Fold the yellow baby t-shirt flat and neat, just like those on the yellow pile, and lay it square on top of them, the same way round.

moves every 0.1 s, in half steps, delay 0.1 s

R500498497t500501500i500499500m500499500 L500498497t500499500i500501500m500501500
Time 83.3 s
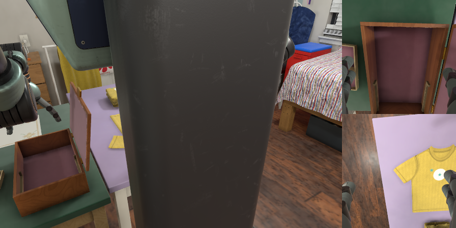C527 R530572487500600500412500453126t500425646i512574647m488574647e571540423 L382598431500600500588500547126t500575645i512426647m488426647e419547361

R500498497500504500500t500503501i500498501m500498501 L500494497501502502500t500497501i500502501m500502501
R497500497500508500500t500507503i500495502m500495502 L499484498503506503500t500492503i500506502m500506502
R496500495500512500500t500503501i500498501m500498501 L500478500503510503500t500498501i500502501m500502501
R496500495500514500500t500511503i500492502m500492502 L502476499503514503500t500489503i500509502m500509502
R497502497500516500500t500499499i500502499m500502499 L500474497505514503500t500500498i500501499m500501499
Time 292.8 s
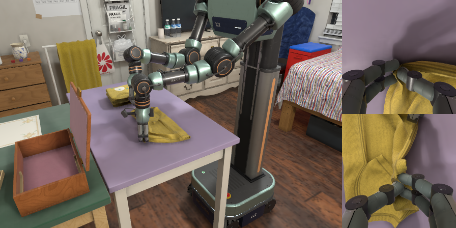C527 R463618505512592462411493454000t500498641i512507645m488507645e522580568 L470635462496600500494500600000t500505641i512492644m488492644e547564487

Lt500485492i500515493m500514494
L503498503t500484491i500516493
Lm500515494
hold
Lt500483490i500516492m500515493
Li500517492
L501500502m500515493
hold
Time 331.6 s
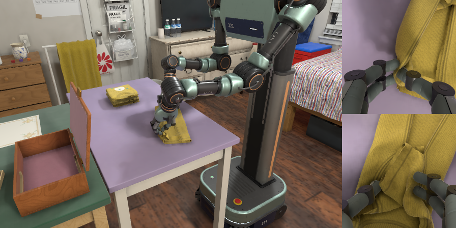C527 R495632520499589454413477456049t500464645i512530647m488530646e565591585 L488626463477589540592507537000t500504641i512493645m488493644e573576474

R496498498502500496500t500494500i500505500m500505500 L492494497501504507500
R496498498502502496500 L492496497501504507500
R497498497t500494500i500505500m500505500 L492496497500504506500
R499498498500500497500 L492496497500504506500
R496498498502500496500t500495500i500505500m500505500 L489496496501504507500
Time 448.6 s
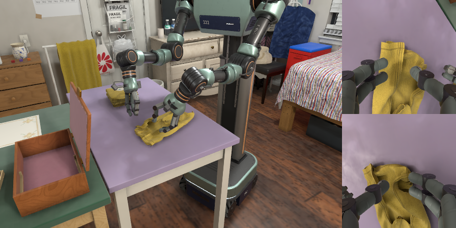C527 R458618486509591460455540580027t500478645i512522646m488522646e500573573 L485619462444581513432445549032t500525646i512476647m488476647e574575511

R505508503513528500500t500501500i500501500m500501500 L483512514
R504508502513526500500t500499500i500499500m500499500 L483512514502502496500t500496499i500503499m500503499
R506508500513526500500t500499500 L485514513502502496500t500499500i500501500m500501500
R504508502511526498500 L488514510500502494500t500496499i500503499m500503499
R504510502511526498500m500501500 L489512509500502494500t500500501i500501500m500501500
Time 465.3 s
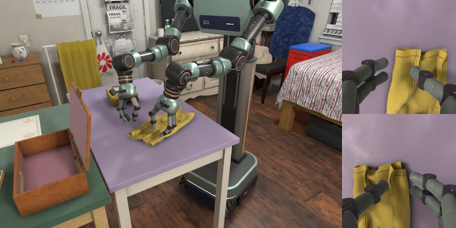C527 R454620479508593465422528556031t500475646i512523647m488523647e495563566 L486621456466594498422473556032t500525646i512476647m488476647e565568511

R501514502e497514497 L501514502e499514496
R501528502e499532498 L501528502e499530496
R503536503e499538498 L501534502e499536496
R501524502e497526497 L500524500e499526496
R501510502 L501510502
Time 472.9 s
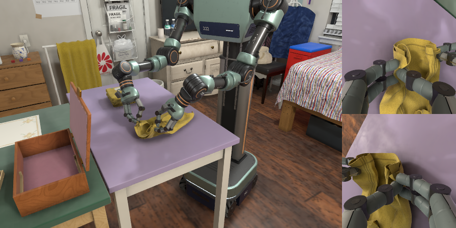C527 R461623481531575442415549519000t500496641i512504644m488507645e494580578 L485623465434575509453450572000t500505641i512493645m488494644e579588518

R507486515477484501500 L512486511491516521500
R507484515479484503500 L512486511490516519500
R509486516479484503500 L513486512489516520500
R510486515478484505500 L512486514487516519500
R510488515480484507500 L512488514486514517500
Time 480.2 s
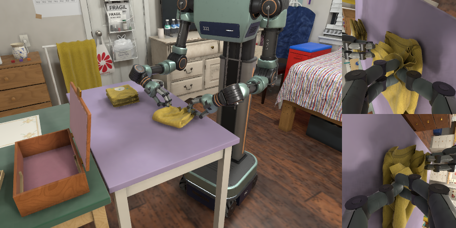C527 R493628527568556453544417465000t500497642i512502644m488506645e506597614 L521628508431555547547583472000t500505641i512493645m488494644e614599540

hold
hold
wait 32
R501498502498500501500 L503498500
R501500502 L503500500498500501500
R501500504 L506500500
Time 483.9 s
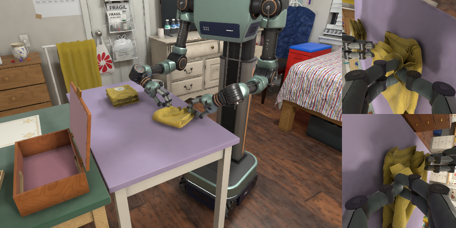C527 R493628528568556453545417466000t500497642i512502644m488506645e506597615 L522628508431555547547583471000t500505641i512493645m488494644e615599540

R501500504 L507500502498502501500
R500500506498498501500 L507502502
R500502506 L507502502
R502502506498498501500 L508502501498500501500
R502502506 L508502501
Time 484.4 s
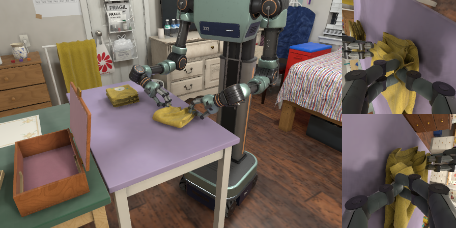C527 R493629529568556453545417467000t500497642i512502644m488506645e506597616 L523629508431555547546583470000t500505641i512493645m488494644e616599540

L508502501498502501500
R501500504498500501500
R501500504 L506500500
R501500504498498501500 L504500502498500501500
hold
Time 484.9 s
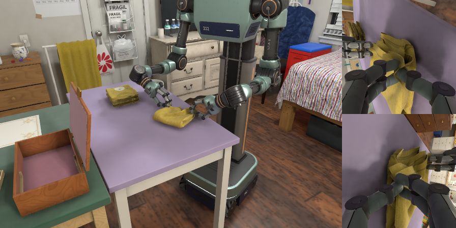C527 R493630530568556453546417468000t500497642i512502644m488506645e506597616 L524630508431555547546583469000t500505641i512493645m488494644e618598540

L501498502
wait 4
R501496502 L501496502
R503494500t500513492i500490494m500486493 L501494502t500485492i500516493m500512494
R504494502t500502499i500499499m500496498 Lt500490495i500511495m500508496
R504494502t500491503i500509502m500505501 L503494503t500501501i500501499m500499500
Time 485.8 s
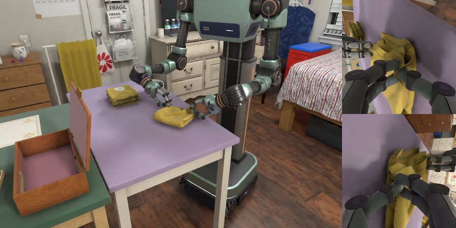C527 R493629530568556453547417468000t500497642i512503644m488506645e506597616 L524629508431555547545583469000t500505642i512493645m488494644e618598540

R501494502t500488504i500512503m500508502 Lt500509503i500494501m500493502
R501492502t500487504i500511502m500509501 L503494500t500512504i500491502m500490503
Rt500491502i500508501m500507501 L503494500t500512503i500490501m500490502
R503494500 L501494502m500494501
Rt500497500i500503500m500504500 L503494503i500496500m500497500
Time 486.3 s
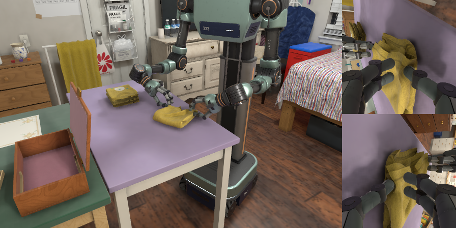C527 R493628530568556453547417468016t500483646i512516647m488515647e506597617 L525628508431555547545583469017t500518646i512484646m488484647e618598540

R501494502t500497500i500503500m500504500 L503494503t500502500i500497500m500497500
R500494503 L504496502m500498500
R498496504t500497500i500503500m500503500 L506496500t500502500i500498500m500497500
R494496505 L509496498
R491496508t500498500i500503500m500502500 L512496495t500503500i500498500m500498500
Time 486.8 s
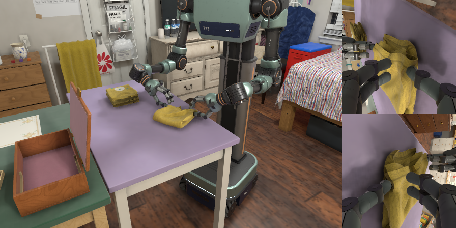C527 R493627530568556453547417468023t500479646i512519647m488520647e506597617 L526627508431555547545583469023t500520646i512481646m488480647e620598540

R489494509i500502500 L513496494t500502500
R489494509t500498500i500502500m500502500 L513496494t500502500i500497500m500498500
R489496509 L512494492i500498500
R489496509t500498500i500502500m500502500 L511494491t500502500i500498500m500498500
R490492506501500502500 L511492491499500498500
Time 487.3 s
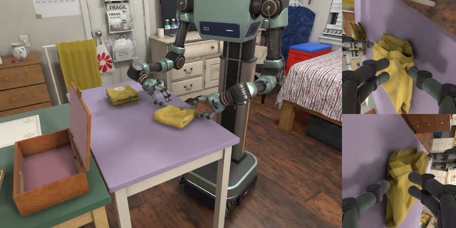C527 R489626532568556453547417468028t500477646i512522647m488522647e502596619 L529626506431555547545583469028t500523646i512478646m488478647e623598537

R491490505503500503500m500502500 L509490492497500497500i500499500m500498500
R493486504504500505500 L506488492496500495500t500501500i500499500m500499500
R493482504504500507500t500499500i500501500 L506484492496500493500t500501500i500499500m500499500
R491478505504500507500 L506478492496500493500i500499500
R490476503505500506500t500498500i500501500m500501500 L506476492495500494500t500501500i500499500m500499500
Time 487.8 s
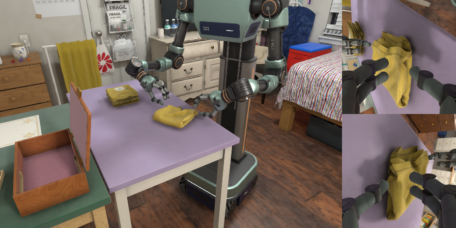C527 R487622533565561455550421466031t500475646i512524647m488524647e500595619 L531623503434560545550580466031t500525646i512477647m488477647e624597534

R491474502505500506500i500501500 L506474492495500494500i500499500
R493472501504500507500i500501500m500501500 L506472492495500494500t500501500i500499500m500498500
R492470499502500506500i500501500m500501500 L506470492495502494500t500501500i500499500m500499500
R492470499504500505500 L505470493496500495500
R496480501503500503500 L502482496
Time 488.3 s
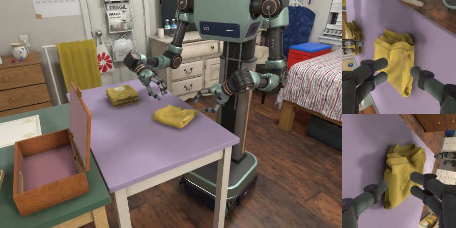C527 R484615533562566457555425462034t500474646i512525647m488525647e497594618 L532615501437566542554575462034t500526646i512475647m488475647e623597530

hold
L501498502
hold
R500500500m500499500 L498498501m500501500
R500500487 L487498498499500498500
R501498473501500502500t500502500i500499500 L474498494t500499500i500501500
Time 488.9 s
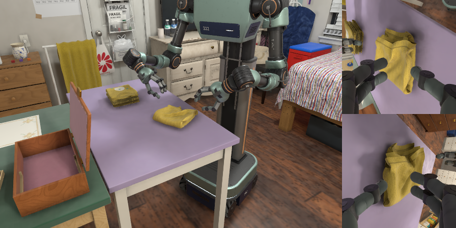C527 R483615533561567458555426462034t500474646i512525647m488525647e497594616 L532615500438566542554575462034t500526646i512475647m488475647e621597530

R500498463m500499500 L463498487499500498500t500495499i500503499m500503499
R500500460500502503500 L459500486497500497500t500497500i500503500m500502500
R500502457501502504500t500505498i500496499m500496499 L456502488t500494498i500504499m500505499
R501504455501502504500t500503500i500496500m500496500 L454502489496498498500t500498500i500502500m500503500
R499506453501502504500t500507498i500495499m500495499 L451504486t500496499i500503499m500503499
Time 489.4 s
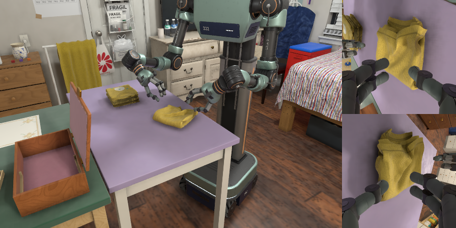C527 R483615522559569458556427461028t500478645i512523647m488522646e500594603 L520615497439568541556574461026t500521645i512478646m488479646e606598530

R499506453501502504500t500502500i500497500m500498500 L453506485496498498500t500491497i500507498m500507498
R499508456500502506500t500504499i500496499m500496499 L456508485496498498500t500499500i500501500m500501500
R500510460500502506500t500509497i500492498m500492498 L457508487496498498500t500493498i500505499m500506499
R501512465t500501500i500499500m500499500 L464510489497498497500t500502502i500499501m500500501
R500514469500500503500t500507498i500494499m500495499 L469514492497498497500t500499500i500501500m500501500
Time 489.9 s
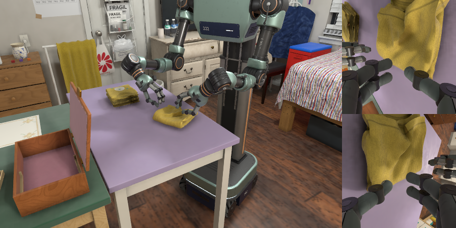C527 R483618510556571457559430460013t500485643i512516645m488516645e501591593 L508618493440570538558571460015t500515643i512483645m488484645e593595529

R499518474t500497502i500501501m500501501 L474520491t500492497i500507498m500507498
R499524477t500502500i500498500m500498500 L477524491t500500501i500502501m500501501
R500526484501502502500t500497502i500501501m500500501 L485524495t500503501i500498501m500499501
R501524492t500504499i500497499m500497499 L492524499t500498500i500502500m500502500
R500518497t500498501i500500501m500500501 L497520500t500502502i500500501m500499501
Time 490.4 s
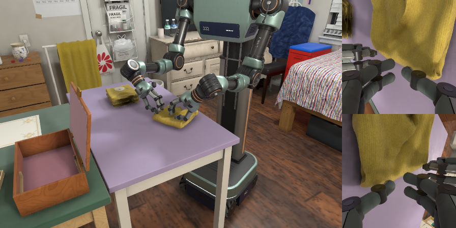C527 R482625503555572458559431459012t500486644i512514646m488514646e501589588 L501624490440571537559570460013t500515644i512485646m488486646e589594528

R500516500t500504499i500496499m500497499 L500516500t500496499i500503499m500503499
R501514502t500497501i500501501m500501501 L501514502t500492497i500507498m500507498
R501512502t500498501 L501512502t500502501i500499501m500499501
R501508502 L501510502
R501506502 L501506502i500496502
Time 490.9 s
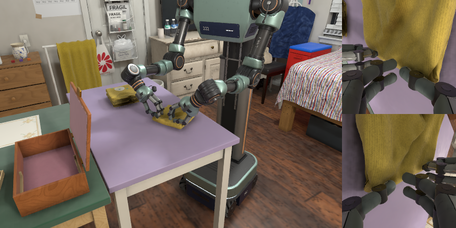C527 R482629503555572458559431459011t500485645i512513646m488514646e501589588 L501629490440571537559570460005t500510644i512488645m488489646e589594528

R501504502 L501502502
R501500502t500499500i500501500m500501500 Lt500502500i500499500m500498500
R501492502 L501492502t500502500
R501484502t500497500i500502500m500502500 L503486503t500503500i500498500m500498500
R503480503 L501482504
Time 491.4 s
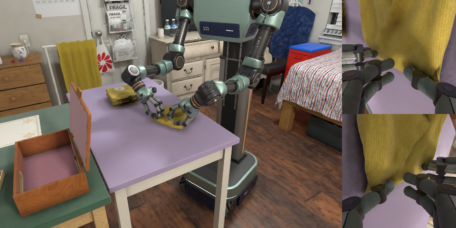C527 R482629503555572458559431459013t500484645i512515646m488515646e501589588 L501629490440571537559570460014t500516645i512485647m488485647e589594528

R504478502i500502500m500502500 L501480504t500502500i500498500m500498500
R504478502 L501476504
R505476503t500498500i500502500m500502500 L501476504t500502500i500498500m500498500
R507476505i500502500 L502476506
R507480505t500497500i500504500m500504500 L504478507t500503500i500496500m500497500
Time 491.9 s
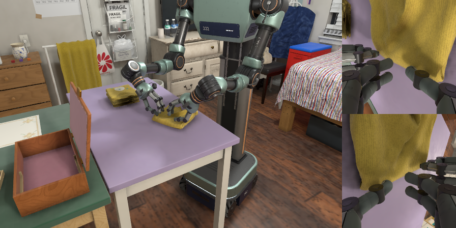C527 R483624503555572458559431459019t500481645i512517646m488517646e502590589 L501623491440571537559570460019t500519645i512483647m488483647e588594529

R509482508m500503500 L508482509i500497500m500497500
R510484512t500496500i500505500m500505500 L513484510t500504500i500496500m500496500
R511486522502498499500 L522486513500502500500i500497500m500496500
R512486532t500496500i500504500m500504500 L531486518502502499500t500504500i500496500m500496500
R514488544t500496500i500503500m500503500 L541488523t500504500i500496500m500496500
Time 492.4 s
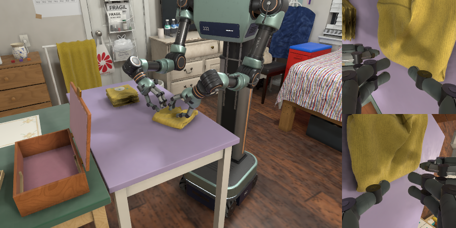C527 R485619507555572458559431459028t500477645i512522646m488522647e504591592 L505619494441571537559570459028t500523645i512478647m488478647e591595531

R513490549502498499500t500496500i500504500m500504500 L546490526502502499500i500496500m500496500
R516492552t500496500 L549492529t500503500i500496500m500496500
R516494552t500496500i500504500m500504500 L550494528t500504500i500496500m500496500
R515494551 L549496526501502502500
R513496549502498499500t500497500i500503500m500503500 L546496526t500503500i500497500m500497500
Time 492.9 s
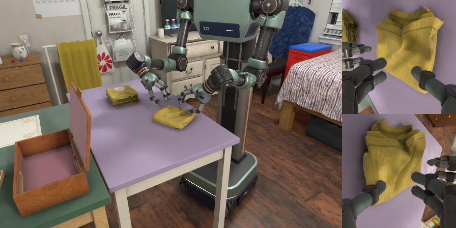C527 R489618520556572459560431459039t500471645i512527647m488527647e507595603 L517617501441571538559570459039t500528645i512473647m488473647e602598537

R511498541 L541496523502502499500t500502500
R510498533 L535498520
R505498522m500501500 L520500511
hold
hold
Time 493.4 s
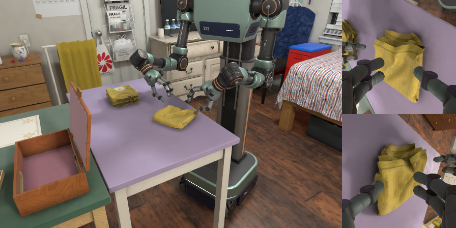C527 R491617529557572460559431459043t500469645i512529647m488529647e507597610 L526617506442571539559570459043t500531645i512470647m488470647e609599540

hold
hold
hold
R500498500 L500498500
R500498497 L499498498 B499500501
R499498496 L496498495 B497499501
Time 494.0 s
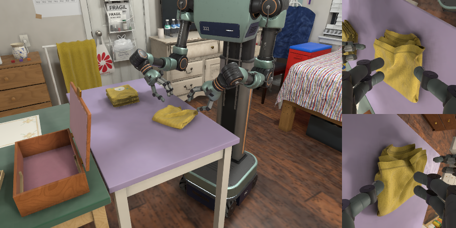C527 R491617529557572460559431459044t500469645i512529647m488530647e507597610 L525617505442571540559570459043t500531645i512470647m488470647e609599540

R498498494 L498498494 B496498501
R496498495 L498498494 B495498502
R495498494 L495498491 B494498502
R494498490500502500500 L491498487500502500500 B492497502
R494498487 L491498487 B492496503
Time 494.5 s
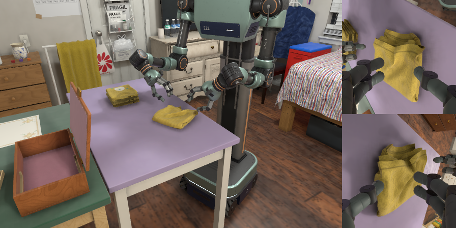C527 R491617529557572461560431459044t500469645i512529647m488530647e507596610 L525617505442571539559570460043t500531645i512470647m488470647e609598540

R493500485 L490498485 B491496504
R490498485 L490498485500502500500 B490496504
R488498484500502500500 L489498481 B489496504
R488498484 L489498481 B488495504
R489498481498502501500 L487498479498502501500 B487495504
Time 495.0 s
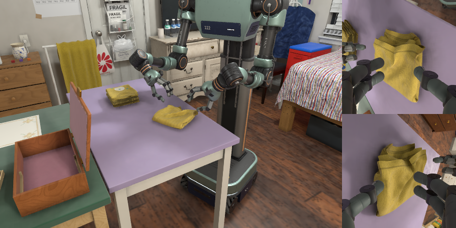C527 R491617528557572461559431459044t500469645i512529647m488530647e507595611 L525617505442571540559570460043t500531645i512470647m488470647e609598540

R489498481498502501500 L486498478 B487494505
R487498482500502500500 L485498476500502500500 B487494505
R486498478500504500500 L483500475 B486494505
R486498478 L483498475500502500500 B485494505
R486496478 L486496475 B485494505
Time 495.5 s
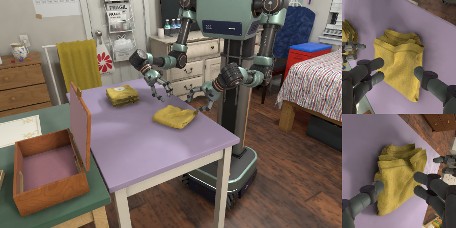C527 R491617528557572460559431459044t500469645i512529647m488530647e506593612 L525617505442571540559570460043t500531645i512470647m488470647e608596542

R486498478500502500500 L485496476498502501500 B485494505
R485498476 L483498475 B485494506
R485498476500502500500 L481500472500502500500 B484493506
R485498476498504501500 L482498473 B484493506
R485498476 L483498475500502500500 B484494506
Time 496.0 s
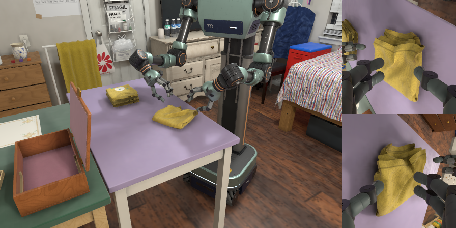C527 R491617528557572461559431459044t500469645i512529647m488530647e505590613 L525617505442571540558571460043t500531645i512470647m488470647e607593543

R486498478500502500500 L483498475 B485494505
R486498478500502500500 L485498473500502500500 B485494505
R485498476 L485498473 B485494505
R485498479500502500500 L485498476497502500500 B485494505
R489496481498504501500 L485498479 B486494505
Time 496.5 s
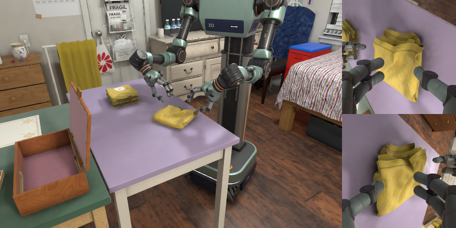C527 R491617528558572461559430460044t500469645i512529647m488530647e504586614 L525617505442571540559571460043t500531645i512470647m488470647e606588545

R489498481 L485496479500502500500 B486494505
R487498482500502500500 L486496478 B488495505
R487498482 L486498478500502500500 B488495505
R490498482500502500500 L489498481 B489495504
R491498484 L488498484 B489495504
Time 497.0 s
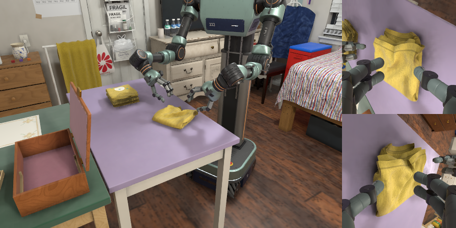C527 R491617528557572461559430460044t500469645i512529647m488530647e504582616 L525617505442571540559570460043t500531645i512470647m488470647e605584547

R491496487 L490498485 B490496503
R492498488500502500500 L491498487498502501500 B491497503
R492498488 L494498487 B492497503
R495498491 L495498488 B493497503
R496498493 L495498491 B494497502
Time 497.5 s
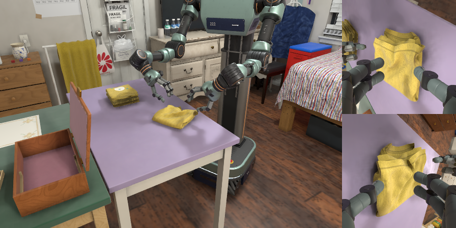C527 R491617528558572461559430459044t500469645i512529647m488530647e503579616 L526617505442571540558570460043t500531645i512470647m488470647e604580548

R496496495498502501500 L495496494 B496498501
R497498497 L497498497 B497499501
R499498498 L497498497 B497499501
R500498497
L501496502500502500500
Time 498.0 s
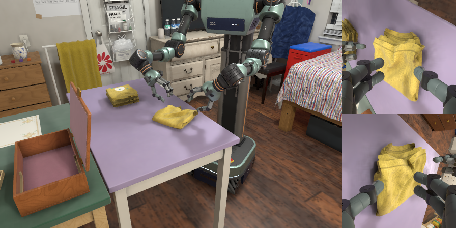C527 R491617528557572460559430459044t500469645i512529647m488530647e503578617 L525617505442571539559570460043t500531645i512470647m488470647e604579549

hold
hold
hold
hold
R504500502504500505500 L498500504496500495500
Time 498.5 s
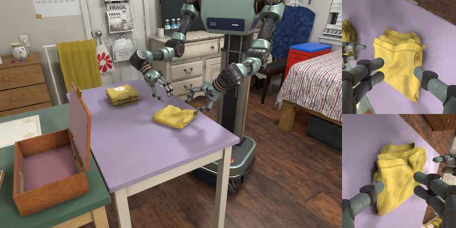C527 R491617528557572460559430460044t500469645i512529647m488530647e503578617 L525617505442571540558570459043t500531645i512470647m488470647e604578548

R507504499508500512500 L495504507492500488500
R509506498510500515500 L494506508488500484500
R510508497513500518500 L494506508487500482500
R510508497514500522500 L491510511485500479500
R511510498515500524500 L489512509483500477500
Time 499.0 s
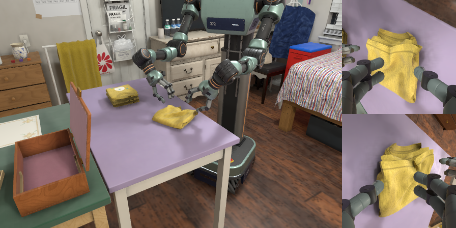C527 R492620527548581467567442454044t500469645i512529647m488530647e508578613 L524619506452581533566559454043t500531645i512470647m488470647e598578552

R513514497518500524500 L489514509483498475500
R512516495519500526500 L492516509482498473500
R509516498519500528500 L494516508481500472500
R507516499518500527500i500499500m500499500 L495516507481500472500t500499500i500501500m500501500
R506516500514500520500t500501500 L497516505486500480500
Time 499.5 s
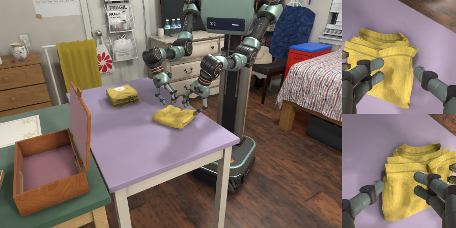C527 R494625526526595482578468446044t500469645i512529647m488530647e517575607 L522624508474595518578532446043t500531645i512470647m488470647e588575558

R503518500508500512500 L498518504490500488500
R501518502502500506500 L501518502
R501518502 L501520502
R501518502 L501518502
R501516502 L501516502500500500500
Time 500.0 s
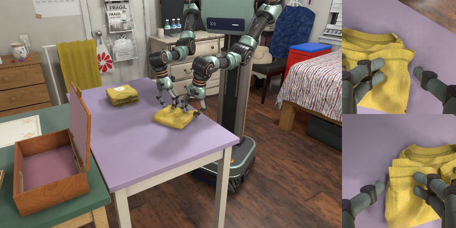C527 R495630526518597487580478445042t500470645i512529647m488529647e519574606 L522630508481597512580522445042t500530645i512471647m488471647e586575560

R501512502 L501512502
R501510502t500502500i500498500m500498500 L501510502m500501500
R501504502499500498500t500505499i500496499m500496499 L500504503501500502500t500495499i500504499m500504499
R504500502497500497500t500503500i500497500m500497500 L498500504504500505500t500497500i500504500m500504500
R506498500496500495500t500504499i500496499m500496499 L498498504504500507500t500495499i500504499m500505499
